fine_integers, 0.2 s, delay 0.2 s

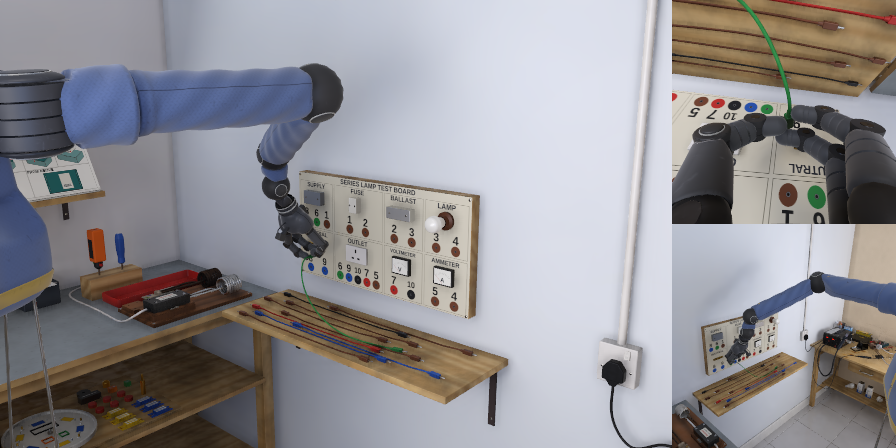R 1001 -372 1008, 48 -22 -85, 37 93 -3, 0, tips 0 -8 157, 15 17 162, -15 0 157. Base. Camera -831 -1059 1577, 92 31 -24, 32 -95 -1
100149,-37184,100783,4817,25564,-1767,0,0,-801,15740,1517,1732,16196,-1517,45,15744,0,0,0

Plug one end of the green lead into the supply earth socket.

101860,-36867,102690,6174,25112,-3152,0,0,765,14646,1517,-119,15134,-1517,-862,15156,-10,-10,-7
